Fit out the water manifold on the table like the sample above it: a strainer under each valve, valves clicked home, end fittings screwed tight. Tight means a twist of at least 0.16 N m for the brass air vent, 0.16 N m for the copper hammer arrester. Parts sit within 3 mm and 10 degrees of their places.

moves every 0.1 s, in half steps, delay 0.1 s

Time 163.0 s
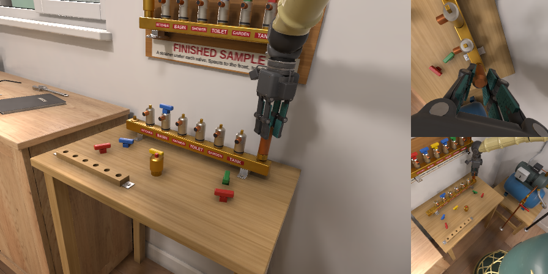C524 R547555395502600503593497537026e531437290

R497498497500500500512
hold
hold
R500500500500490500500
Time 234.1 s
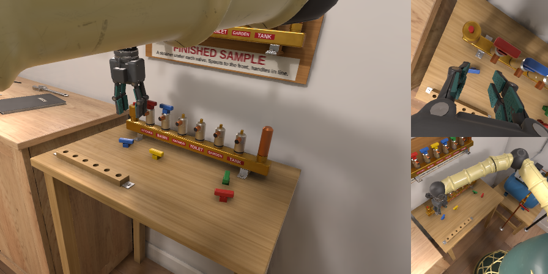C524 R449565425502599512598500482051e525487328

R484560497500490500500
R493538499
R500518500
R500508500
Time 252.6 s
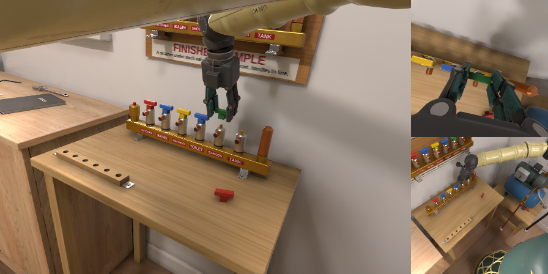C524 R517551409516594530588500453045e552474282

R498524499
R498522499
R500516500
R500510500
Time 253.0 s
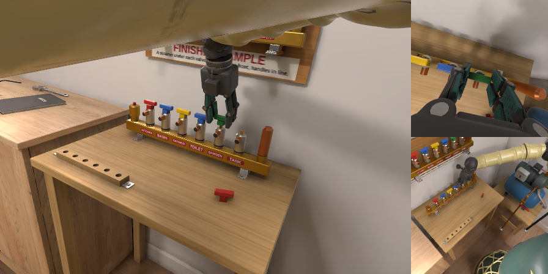C524 R517555409517594530588500453045e552476283

hold
hold
hold
R498504499
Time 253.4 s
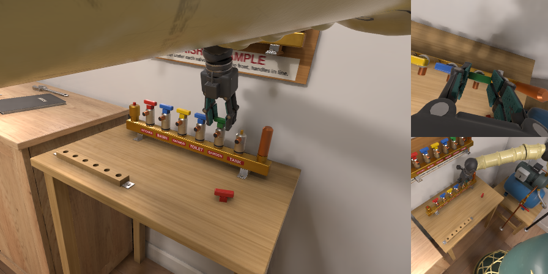C524 R517556409516594530588500453045e553476283

R498508499500500500515
R498506499500500500506
hold
hold
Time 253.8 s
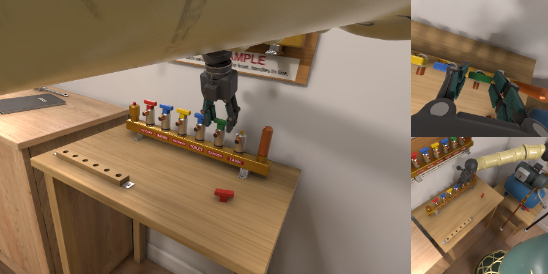C524 R517557409516594530588500453051e553476283

R500496500
R500486500
R501474498
R500470487
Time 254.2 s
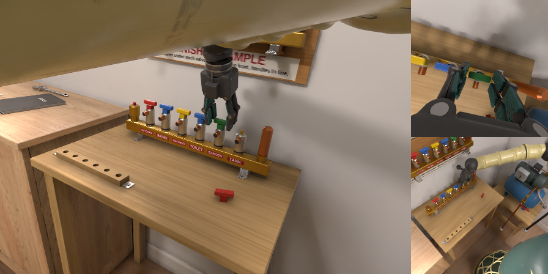C524 R517554409516594531588500453051e552475282

R500476469499498502500
R502500439492490503500
R504528412488478505500e527518431
R505548396481468507500e531532424
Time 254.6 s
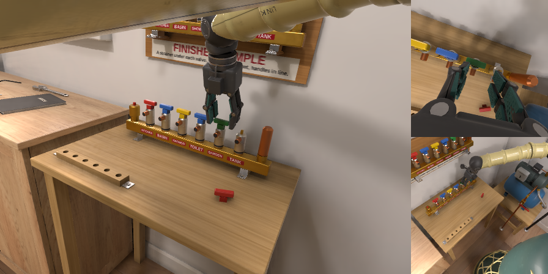C524 R518554396512595527592500460051e556475271

R506556392477462509508
R503562395478464507500
R504566400480472504500
R505564420487484502500
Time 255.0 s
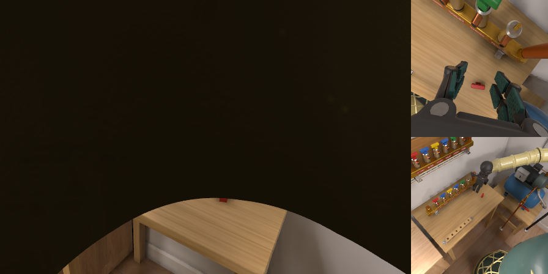C524 R520569371502599513599500486059e561481256

R503558444
R499542470
R499524489
R498512499
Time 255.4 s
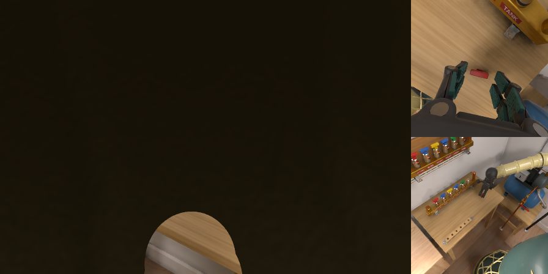C524 R520577365502599512599500487059e563485251

R499506502
Re500506503
hold
hold
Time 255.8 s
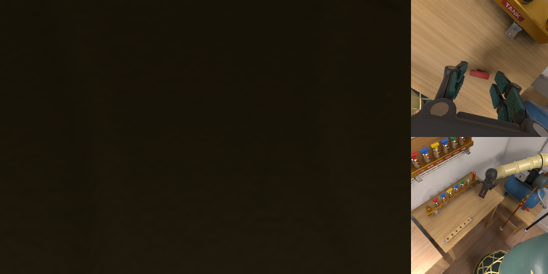C524 R520578365502599512599500487059e563486252

R502508501500498500500
R502518501500496500500
R500528500
R500536500
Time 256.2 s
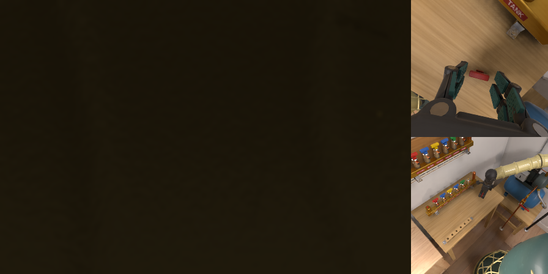C524 R520581366501599512599500489059e563488252

R500530500
R500518500500500500476
R500508500
hold
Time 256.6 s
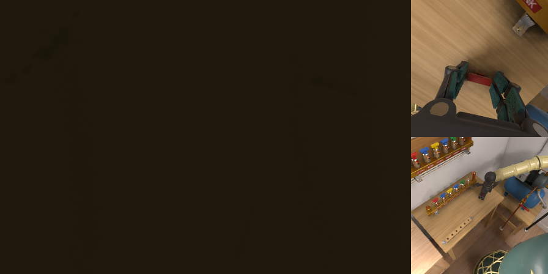C524 R520586366501599512599500489045e563490253

hold
R500498500
R499488502
R500472506
R506452521e496484507
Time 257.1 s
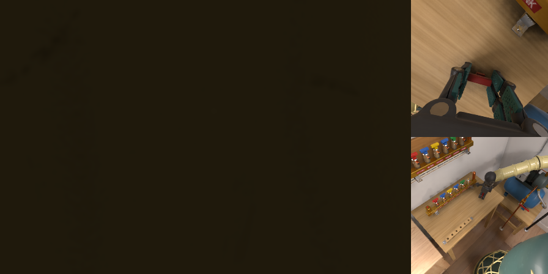C524 R520583366501599512599500489045e563488253

R512434542e494478519
R517424560500504500500
R523418572500512500500
R525420579500524500500
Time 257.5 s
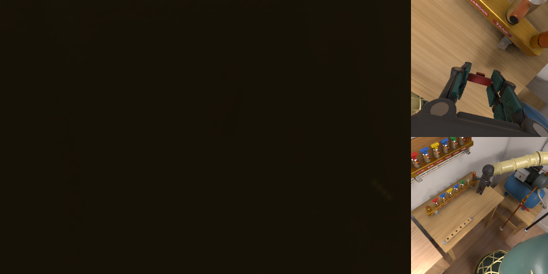C524 R524567378501599512599500485045e561482260

R525422582501536498500
R523428580500540497500
R523436578500538497500
R521458565501526498500
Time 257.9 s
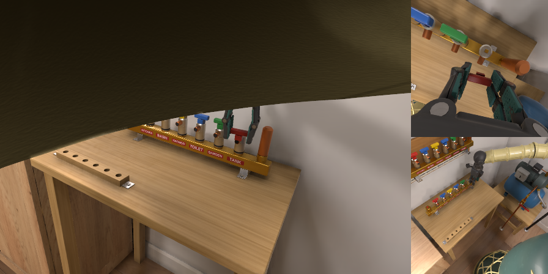C524 R530551396505599510590500457045e555474275

R515482550501512498500
R509500526
R502510507
R498510499
